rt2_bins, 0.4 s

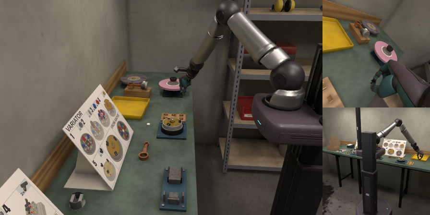R 437 -496 114, 4 2 -100, 39 -92 0, 4, tips 15 33 124, 16 60 125, 7 44 63, -10 42 56, -22 41 51. Base. Camera 443 925 709, 8 -89 -44, -100 -9 0

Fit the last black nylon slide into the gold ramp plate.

0 140 170 128 130 124 69 255 128 128 128 128 128 128 128 128 128 128 128 128 128 128 128 128 128 128
